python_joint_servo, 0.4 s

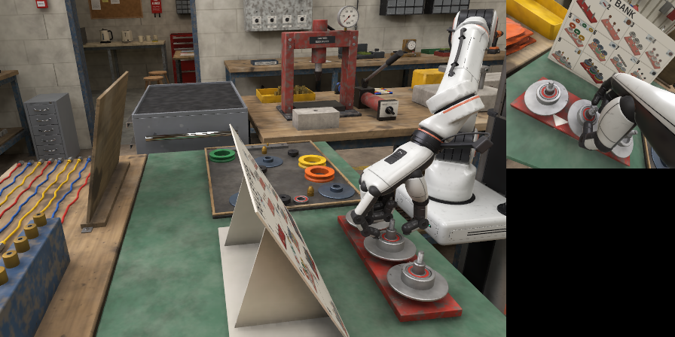R joints -52 9 103 -49 55 61, 484 433 60, -3 10 -99, 100 -3 -4, 27, tips 23 33 154, 24 101 156, 9 62 104, -14 57 90, -31 56 83. Torso joints 347. Base. Camera 854 1090 501, -12 -92 -37, -99 14 -3
arm.servo_j([-0.915, 0.156, 1.800, -0.855, 0.958, 1.061])
arm.gripper.move(0.027)
arm.move_thumb(0.023, 0.033, 0.154)
arm.move_index(0.024, 0.101, 0.156)
arm.move_middle(0.009, 0.062, 0.104)
arm.move_ring(-0.014, 0.057, 0.090)
arm.move_little(-0.031, 0.056, 0.083)
torso.move(0.347)
base.move(0.000, 0.000, 0.000)

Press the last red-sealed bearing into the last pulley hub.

arm.servo_j([-0.907, 0.122, 1.729, -0.857, 1.085, 0.953])
arm.move_index(0.023, 0.101, 0.157)
arm.move_middle(0.009, 0.062, 0.105)
arm.move_ring(-0.014, 0.057, 0.093)
arm.move_little(-0.030, 0.056, 0.085)
